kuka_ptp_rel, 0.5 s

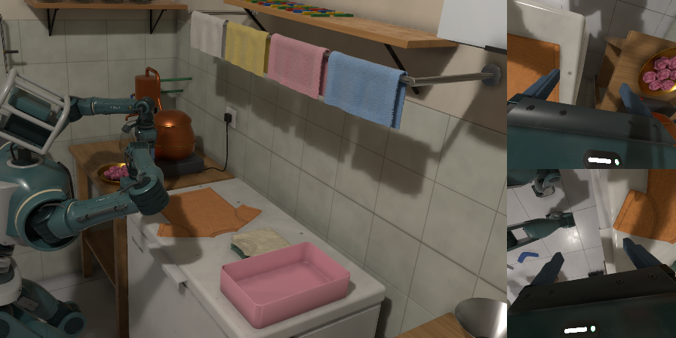R joints 122 41 -97 121 -63 90 -12, 339 -130 113, 0 -1 -100, 100 2 0, 110. L joints 120 41 -105 85 -68 97 -138, 499 233 141, 0 0 -100, 0 100 0, 110. Torso joints 261. Base. Camera -194 -1583 927, 51 77 -39, 85 -52 8

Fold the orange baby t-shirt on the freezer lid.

SET_base({forward 16.6, left 0.0, turn_left 0.00})
